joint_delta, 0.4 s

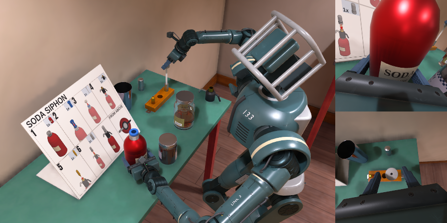R joints 86 106 -75 123 73 -73 -135, 380 -514 1031, 52 -25 -82, -43 -90 0, 59. L joints 58 33 -89 90 -139 -6 22, 531 -41 880, 45 -88 -17, -89 -46 0, 93. Torso joints 370. Base. Camera 425 846 1914, -3 -75 -66, -100 4 0

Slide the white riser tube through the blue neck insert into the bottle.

R495500493500492510503500 L501500499500500500501483 B500500500
